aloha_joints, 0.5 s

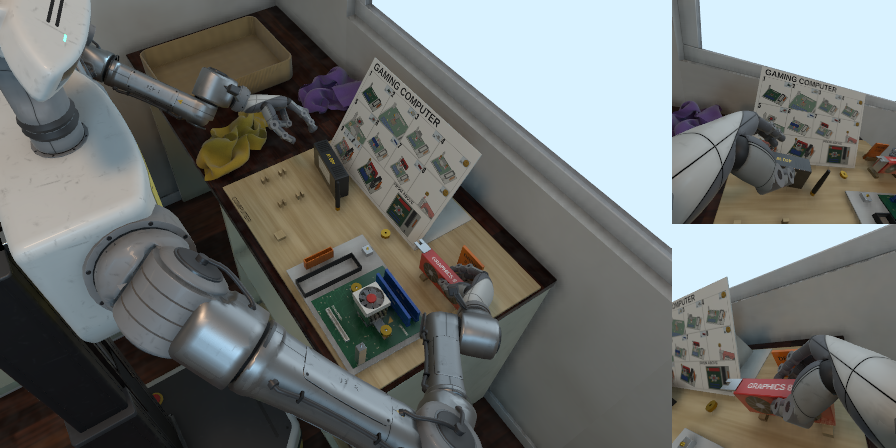R joints 37 54 -73 89 63 0 64, 644 -198 94, -3 79 -62, 100 1 -4, 23, tips 15 29 134, 27 68 136, 6 69 135, -12 70 131. L joints 4 71 -45 112 7 -6 112, 530 301 185, 13 -75 -64, -99 -17 0, 51, tips 17 -42 133, 24 -109 135, 6 -109 136, -11 -46 60. Torso joints 885. Base. Camera 81 -602 1133, 33 51 -79, 84 -54 0
[0.069, 1.233, -0.779, 1.952, 0.124, -0.105, 1.946, 0.49, 0.017, -0.042, 0.133, 0.024, -0.109, 0.135, 0.006, -0.109, 0.136, -0.011, -0.046, 0.060, 0.642, 0.946, -1.278, 1.559, 1.093, -0.006, 1.119, 0.23, 0.015, 0.029, 0.134, 0.027, 0.068, 0.136, 0.006, 0.069, 0.135, -0.012, 0.070, 0.131, 0.885, 0.000, 0.000, 0.000]

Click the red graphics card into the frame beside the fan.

[0.067, 1.232, -0.777, 1.952, 0.123, -0.105, 1.946, 0.49, 0.017, -0.042, 0.133, 0.024, -0.108, 0.135, 0.006, -0.108, 0.136, -0.011, -0.046, 0.060, 1.192, 0.985, -2.108, 1.498, 0.795, 0.558, 1.576, 0.08, 0.021, 0.077, 0.109, 0.021, 0.038, 0.122, 0.006, 0.055, 0.129, -0.011, 0.064, 0.130, 0.886, 0.000, 0.000, 0.000]
